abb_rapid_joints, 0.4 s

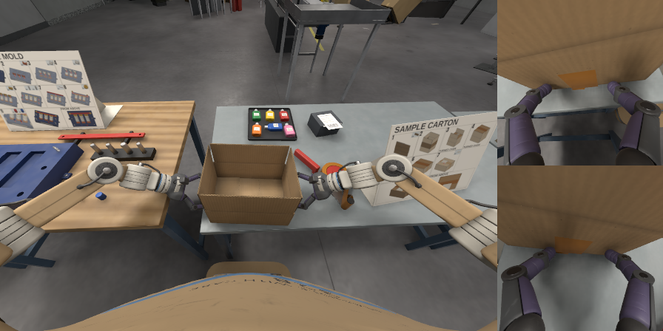R joints 36 42 -45 90 -60 1 107, 396 -155 38, 14 73 -67, 98 0 19, 73, tips 0 -45 146, 0 45 146. L joints 37 43 -51 90 -56 4 107, 395 150 35, 13 -74 -66, -98 0 -19, 83, tips 0 49 146, 0 -51 146. Torso joints 488. Base. Head 0 52. Camera 97 0 590, 61 0 -79, 0 -100 0
T_ROB_R: MoveAbsJ [35.6,42.4,-45.3,90.1,-60.0,1.3,106.9], vmax, fine, tool0;
T_ROB_R: g_MoveTo 73.2;
T_ROB_R: Set_thumb [0.0,-44.9,145.8];
T_ROB_R: Set_index [0.0,44.9,145.7];
T_ROB_L: MoveAbsJ [37.5,43.4,-50.6,89.5,-55.7,4.2,107.4], vmax, fine, tool0;
T_ROB_L: g_MoveTo 83.1;
T_ROB_L: Set_thumb [0.0,49.0,145.9];
T_ROB_L: Set_index [0.0,-50.7,146.4];
Set_torso [488.1];
Set_base [0.0,0.0,0.0];
Set_head [-0.1,52.0];

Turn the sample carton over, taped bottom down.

T_ROB_R: MoveAbsJ [35.0,41.9,-45.5,90.3,-59.1,1.2,106.0], vmax, fine, tool0;
T_ROB_R: g_MoveTo 77.8;
T_ROB_R: Set_thumb [0.0,-47.6,146.0];
T_ROB_R: Set_index [0.0,46.1,146.6];
T_ROB_L: MoveAbsJ [36.4,43.2,-50.4,90.5,-54.2,3.6,107.2], vmax, fine, tool0;
T_ROB_L: g_MoveTo 68.2;
T_ROB_L: Set_thumb [0.0,43.7,146.1];
T_ROB_L: Set_index [0.0,-43.7,147.4];
Set_head [-0.2,52.1];
